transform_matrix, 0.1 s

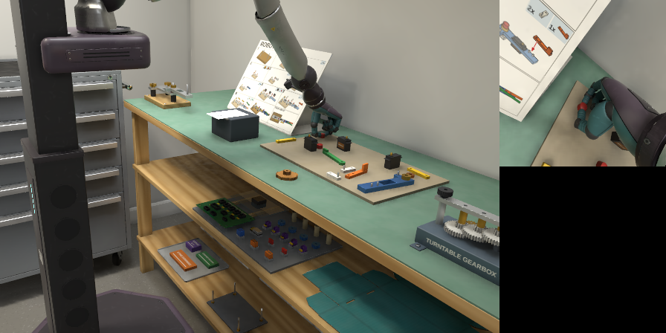R 701 -141 858, 0 0 -100, 100 1 0, 4, tips 18 33 106, 18 60 108, 7 43 65, -9 41 58, -21 40 53. Base. Camera -306 -1202 1301, 53 77 -36, 83 -55 4
matrix: -0.012 1.000 0.003 0.701 1.000 0.012 -0.002 -0.141 -0.002 0.003 -1.000 0.858; gripper: 0.004; thumb: 0.018 0.033 0.106; index: 0.018 0.060 0.108; middle: 0.007 0.043 0.065; ring: -0.009 0.041 0.058; little: -0.021 0.040 0.053
base: 0.000 0.000 0.000

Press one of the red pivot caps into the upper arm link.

matrix: -0.012 1.000 0.003 0.702 1.000 0.012 -0.002 -0.141 -0.002 0.003 -1.000 0.885; gripper: 0.000; thumb: 0.019 0.039 0.102; index: 0.019 0.051 0.103; middle: 0.007 0.044 0.064; ring: -0.010 0.041 0.057; little: -0.021 0.041 0.051
